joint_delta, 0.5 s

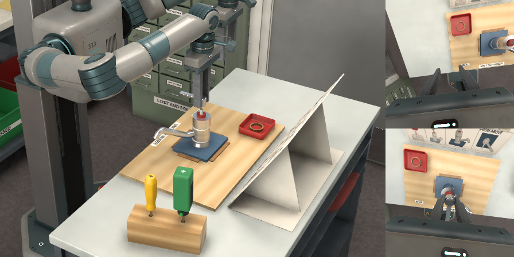R joints 111 27 -86 100 -69 99 -104, 556 -88 179, 0 -1 -100, 0 -100 1, 31. L joints 119 38 -89 111 -62 99 -104, 500 169 210, 0 0 -100, 1 -100 0, 58. Torso joints 596. Camera 1344 -1508 1150, -42 72 -55, 86 51 1

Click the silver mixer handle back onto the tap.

R492496499507495491509490
